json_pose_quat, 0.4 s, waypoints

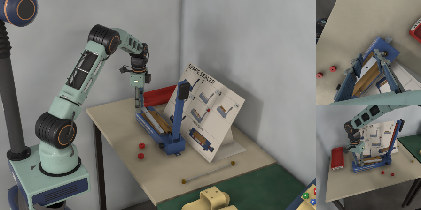R 517 310 907, 1 1 -100, 68 73 1, 35. Camera -349 -1347 1979, 44 75 -50, 87 -50 0
{"arm": {"position": [0.517, 0.310, 0.907], "rotation": [0.001, 0.365, 0.931, 0.006], "gripper": 0.035}}

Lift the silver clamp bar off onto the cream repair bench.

{"arm": {"position": [0.513, 0.311, 0.905], "rotation": [0.002, 0.369, 0.930, 0.000], "gripper": 0.034}}
